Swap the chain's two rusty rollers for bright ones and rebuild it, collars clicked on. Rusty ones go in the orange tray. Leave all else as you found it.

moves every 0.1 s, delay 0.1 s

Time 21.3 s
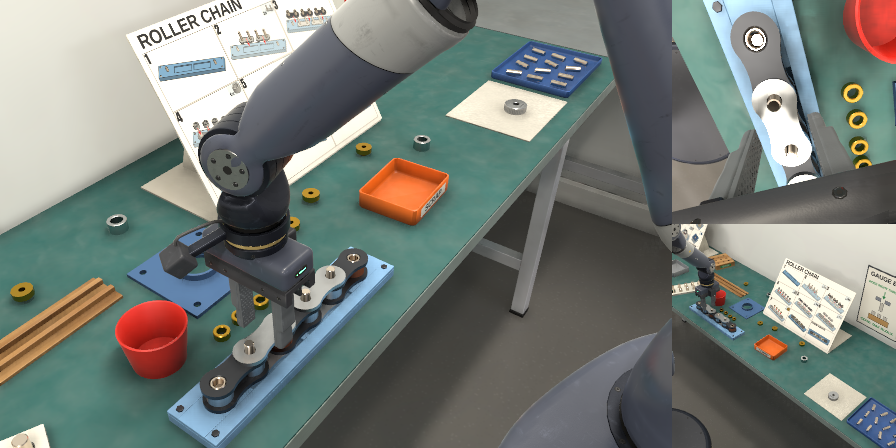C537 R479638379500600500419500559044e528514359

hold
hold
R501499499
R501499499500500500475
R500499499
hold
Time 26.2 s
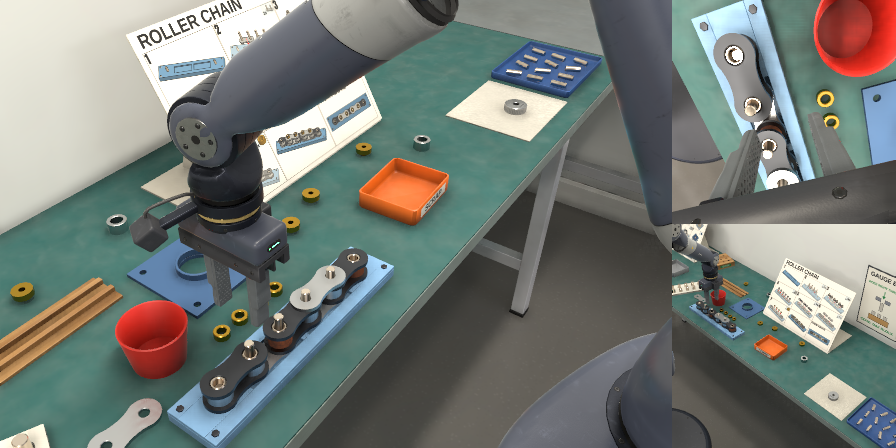C537 R478630386500600500419500559044e533511362

R539504532
R533512528
R520519517
R507521505
R501513500
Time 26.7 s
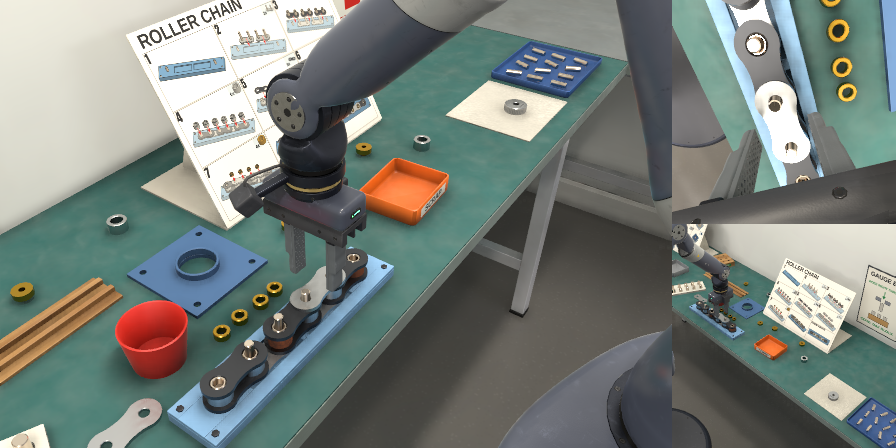C537 R494636399500600500419500559044e536512369

hold
hold
R501500499500500500475
hold
hold
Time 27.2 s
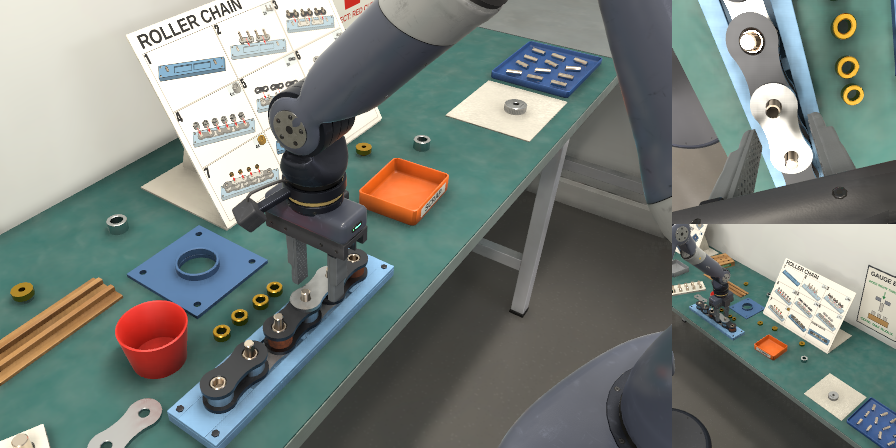C537 R494638399500600500419500559036e536512370

R500499500
hold
hold
R500498500
R500495500
R500491500
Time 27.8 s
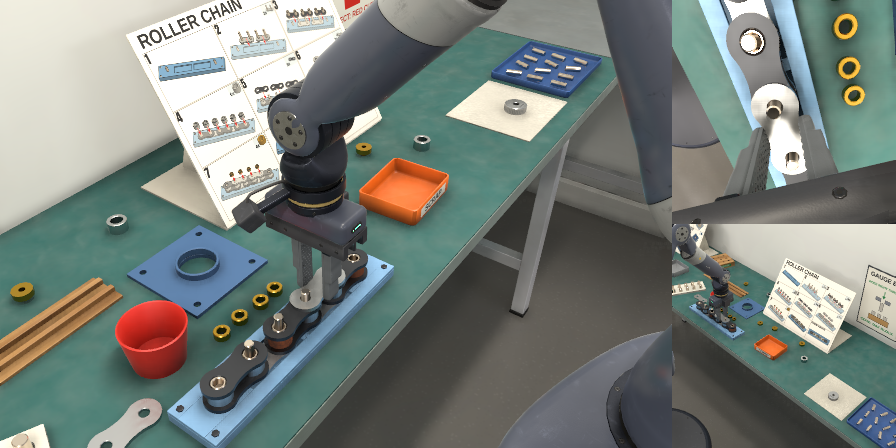C537 R494638399501600500419501559028e536512369

R500487500
R501485502
R503483512500500501500
R507484524
R510493537
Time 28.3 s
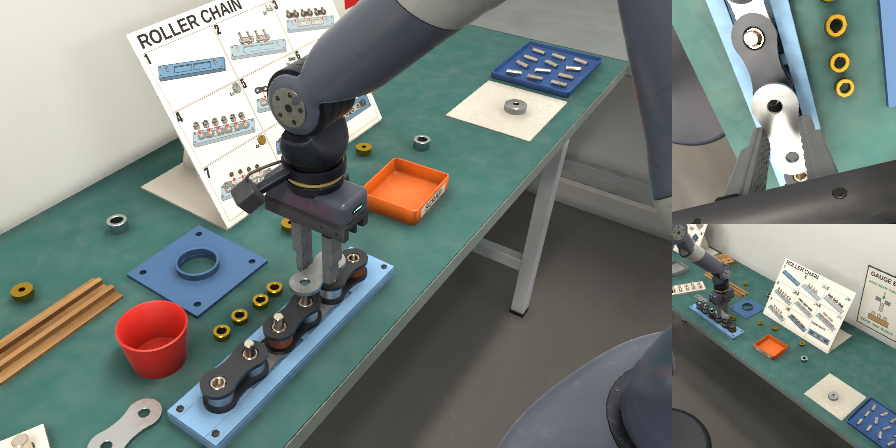C537 R494630403500600500419500559028e541509369

R512504545
R513509549
R514511549
R513514547
R512518545
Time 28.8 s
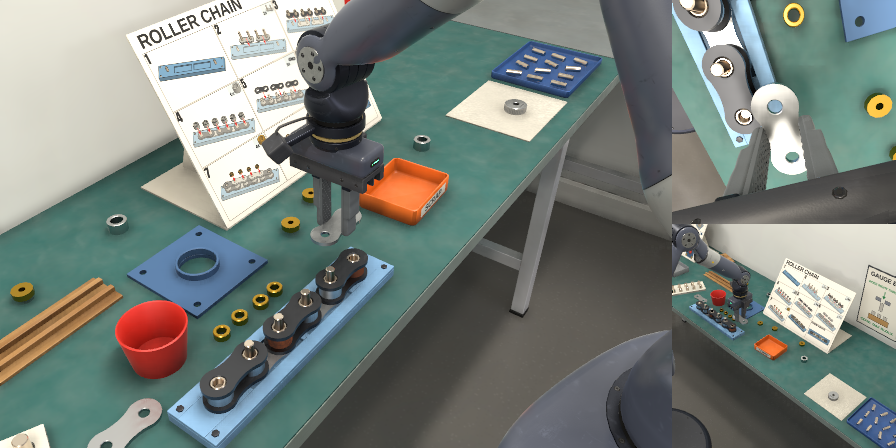C537 R501634428500600499419501559028e541517385

R509526533
R506533520
R503528509
R501518502
R501507499
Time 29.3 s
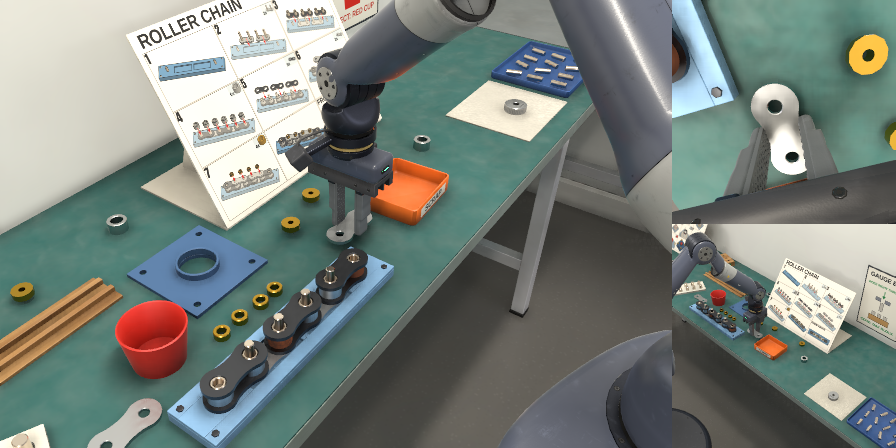C537 R505648441500600500419501559028e538528395

hold
hold
R501501499500501500516
hold
hold
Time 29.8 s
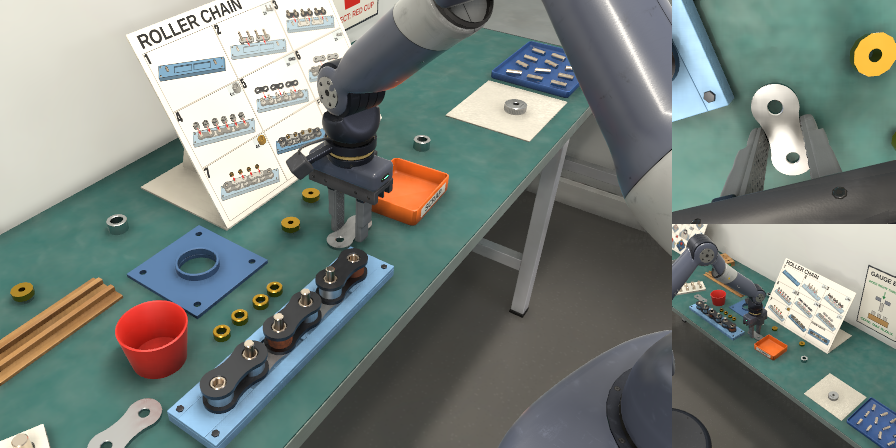C537 R505650441500600500420500560040e538528396

R499500500
R500498500
R500494500
R500484497
R499472494
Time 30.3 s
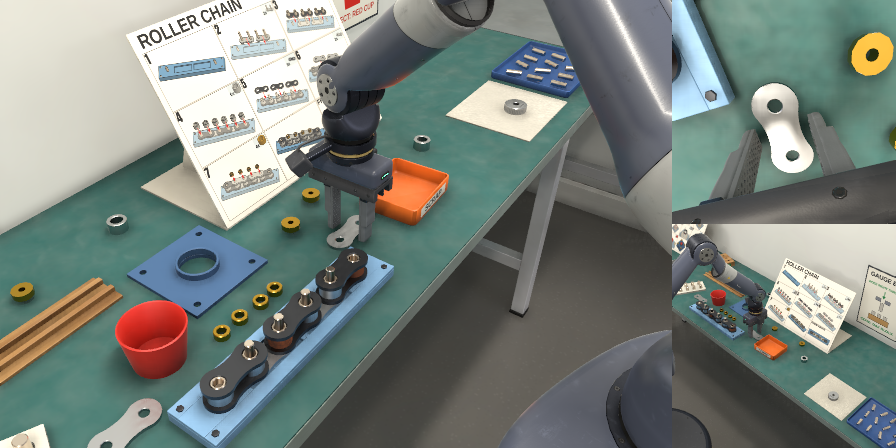C537 R505647441500600500420500560044e539526394

R496467483
R490469468
R486474456
R484481451
R484486449
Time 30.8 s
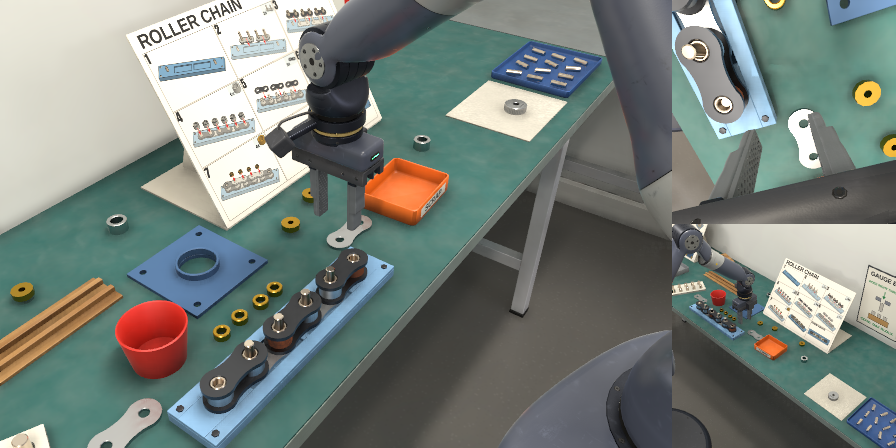C537 R498632422500600500420500560044e540514379

R484487449
R484487449
R484487448
R485499453
R489521464
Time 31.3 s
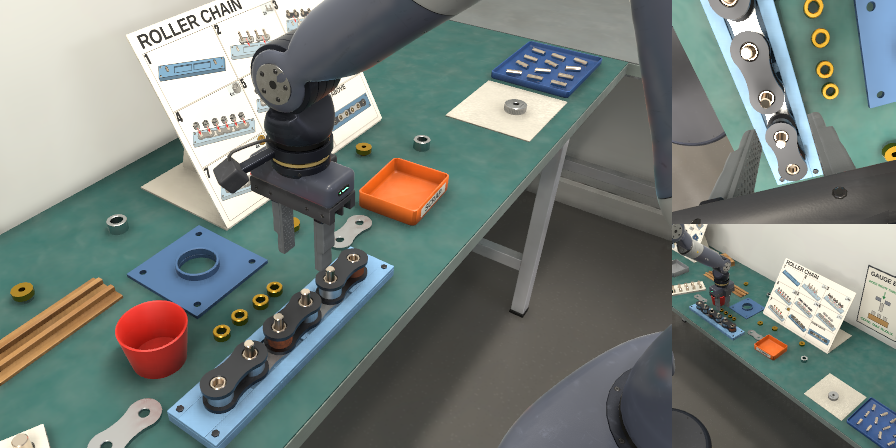C537 R488627395500600501420500560044e539508364

R493532477
R498529491
R501519499
R501509501
R501501500
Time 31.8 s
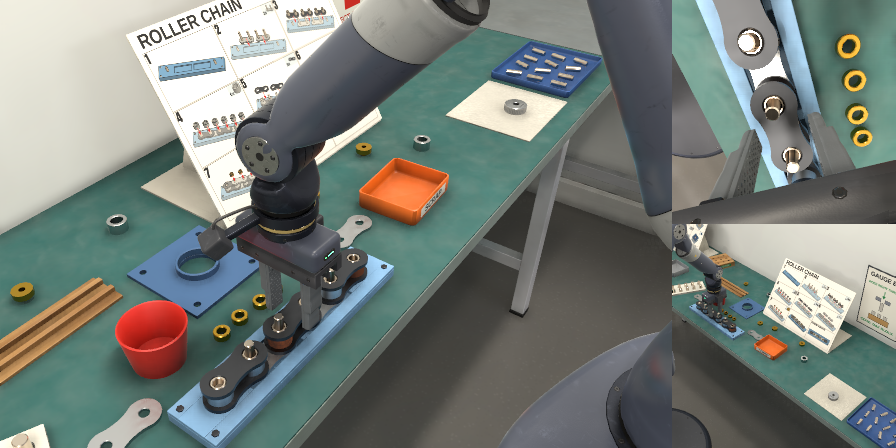C537 R486640389500600500420500560044e531513365

hold
hold
R501499500500499500500
R501499500500498500475
hold
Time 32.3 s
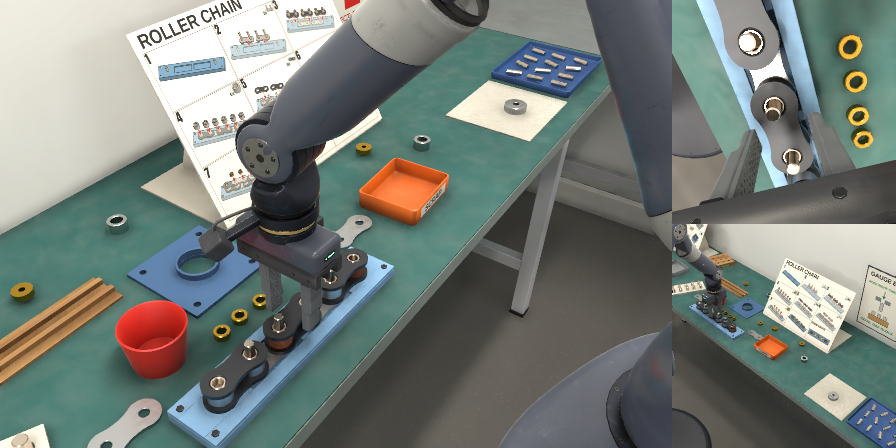C537 R486639389500600500419500559040e531513365

hold
hold
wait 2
R501499500
R501496500
R501491500
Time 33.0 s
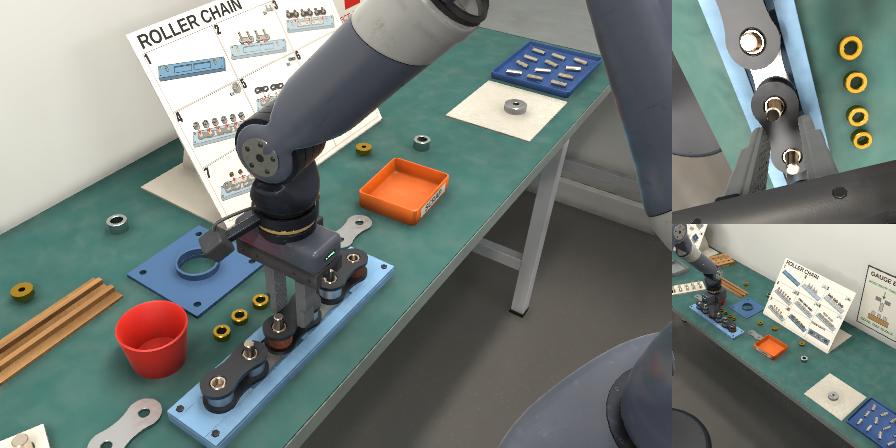C537 R486639389500600500419500558028e531513365

R501485500
R501480502
R501477513
R501481526
R501496539
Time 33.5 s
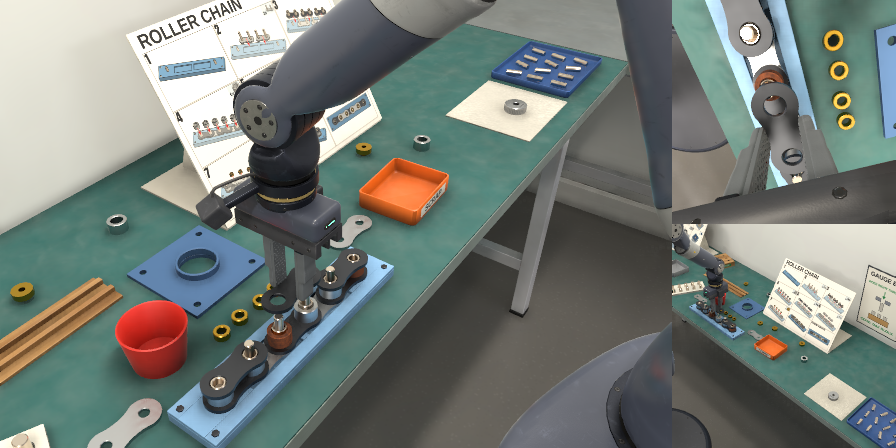C537 R486629395500600500419500558028e537510365

R501512547
R501520550
R501523549501501500500
R501529540
R501534529
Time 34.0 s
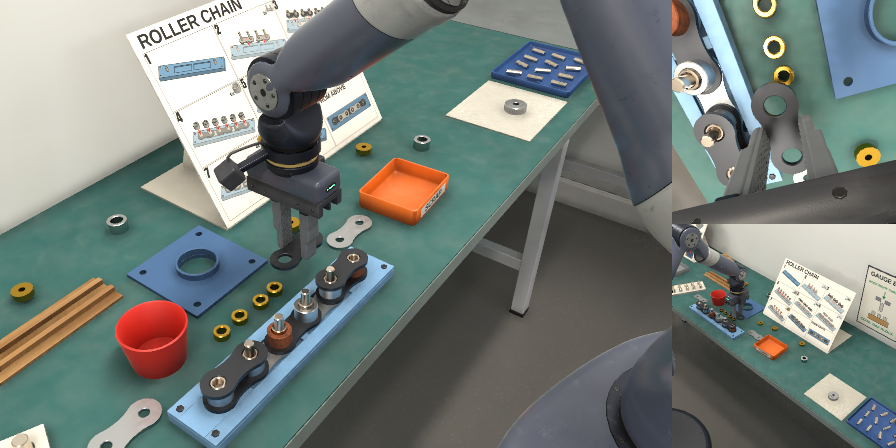C537 R487640420501600500419501559028e531521381

R500528515
R500518504
R501509500
hold
hold
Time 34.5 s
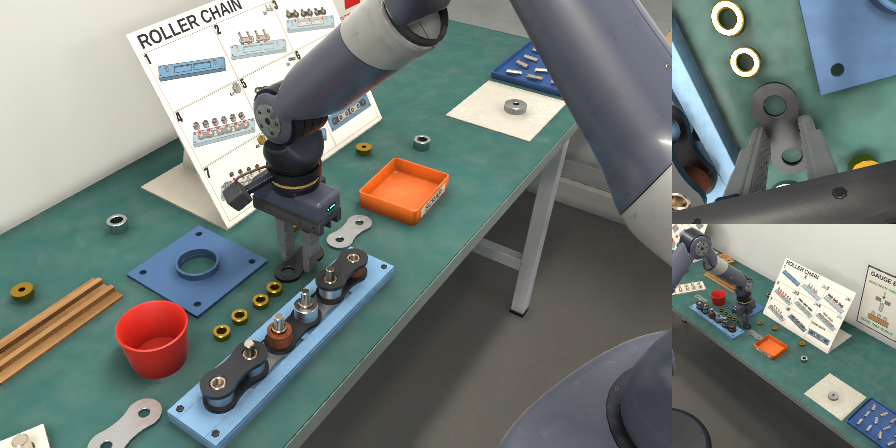C537 R487649424501600500419500559028e528528386

R501501499500500501516
hold
hold
hold
hold
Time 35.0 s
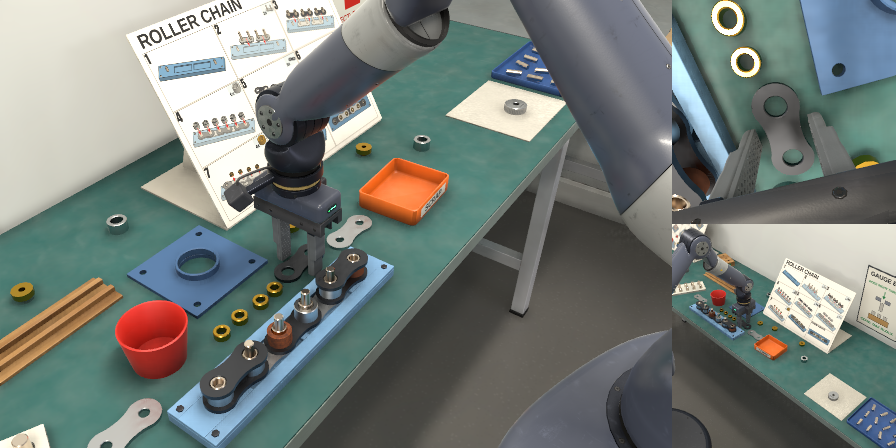C537 R487650424500600500419500559044e528528386

hold
R501497500
R501493500
R502485498
R505475495
R512468488
